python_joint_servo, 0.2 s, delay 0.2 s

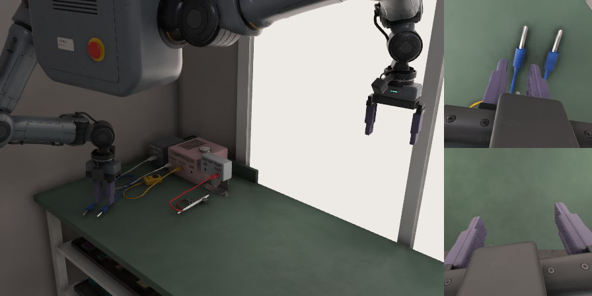R joints -8 111 -7 109 -68 14 112, 359 -536 366, 0 0 -100, 0 -100 0, 94. L joints -41 4 6 118 -43 -78 -120, 152 239 39, -7 -2 -100, -34 94 0, 28. Torso joints 594. Base. Camera -787 -846 784, 76 53 -38, 57 -82 1
right.servo_j([-0.146, 1.930, -0.130, 1.905, -1.186, 0.243, 1.956])
right.gripper.move(0.094)
left.servo_j([-0.715, 0.073, 0.101, 2.051, -0.749, -1.360, -2.096])
left.gripper.move(0.028)
torso.move(0.594)
base.move(0.000, 0.000, 0.000)

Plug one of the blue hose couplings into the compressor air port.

right.servo_j([-0.146, 1.930, -0.131, 1.905, -1.186, 0.244, 1.955])
left.servo_j([-0.697, 0.163, 0.018, 1.975, -0.646, -1.291, -2.094])
